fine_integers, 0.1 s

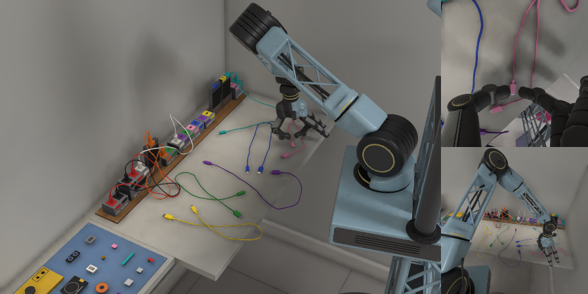R 393 -479 851, -10 1 -100, -93 -36 9, 13, tips 0 -20 158, 30 125 156, 0 17 160, -30 124 157. Base. Camera 116 1435 2290, 22 -76 -61, -96 -27 -2
39314,-47857,85119,25458,-17501,-1261,1344,0,-1964,15832,3034,12497,15643,0,1710,16029,-3035,12434,15721,0,0,0

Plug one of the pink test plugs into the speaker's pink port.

39535,-48526,84072,25555,-17354,-1265,1344,0,-1990,15842,3034,12490,15651,0,1737,16045,-3034,12440,15715,5,-1,1
